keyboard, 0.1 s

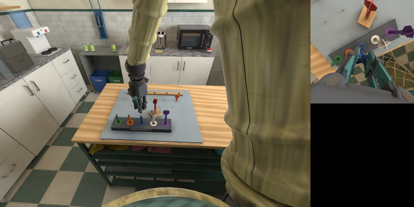R -82 459 505, 1 100 -1, 68 -1 -73, 23. Base. Head -23 41. Camera 636, 0 66 75, 100 0 0

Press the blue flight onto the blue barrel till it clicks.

> f5 x23
